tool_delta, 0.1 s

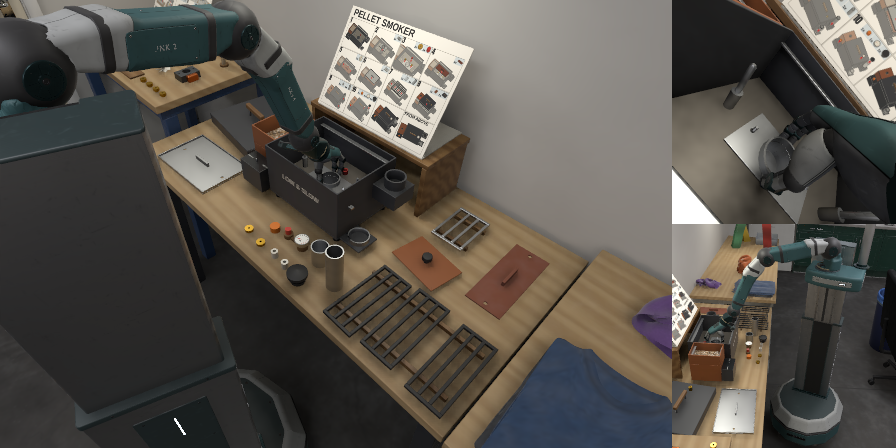R -16 825 1030, 2 100 -1, 59 0 81, 59, tips 15 10 125, 21 82 125, 4 84 125. Base. Camera 1658, 1 70 71, 100 -1 0

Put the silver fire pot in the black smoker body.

R499499502500500500507t500496500i501505500m500505500 B500500500
